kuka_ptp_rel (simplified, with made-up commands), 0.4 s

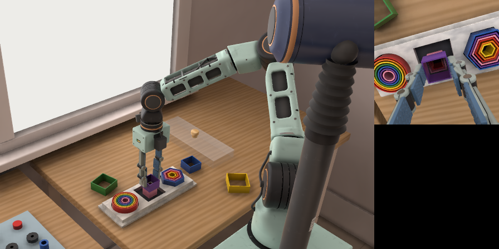R joints -131 -54 -108 114 -61 62 52, 473 27 77, 1 0 -100, 0 -100 0, 40. Torso joints 388. Base. Camera -376 784 970, 58 -62 -52, -70 -71 7

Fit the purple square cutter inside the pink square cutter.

PTP_REL {A1 -1.41, A2 -1.59, A3 -2.66, A4 0.57, A5 -2.52, A6 -2.13, A7 1.55}
GRIP(36.3)
